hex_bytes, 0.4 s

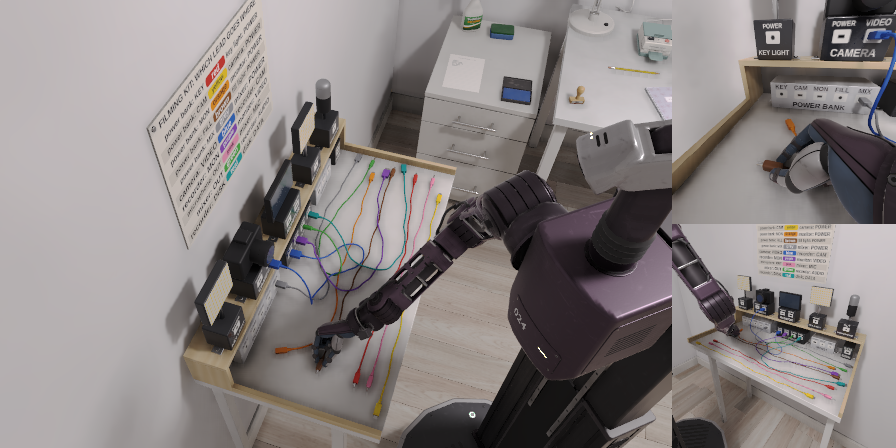R -36 1253 597, -28 77 -58, -89 1 45, 1, tips 13 30 104, 13 49 105, 6 38 53, -9 36 47, -18 33 46. Base. Camera 2048, 0 78 62, 100 0 0

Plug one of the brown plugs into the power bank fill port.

8998E56165D180FAA4FFF800800800800800800800800800800800800800800800800800800
